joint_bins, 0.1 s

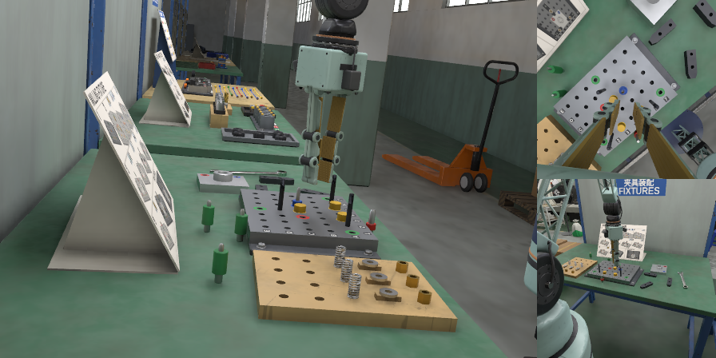R joints -7 37 118 0 25 58, 697 85 103, 1 0 -100, -77 -64 -1, 34. Torso joints 161. Camera 944 1317 351, -12 -97 -22, -99 10 10

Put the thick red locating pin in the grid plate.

125 125 135 128 123 117 49 128
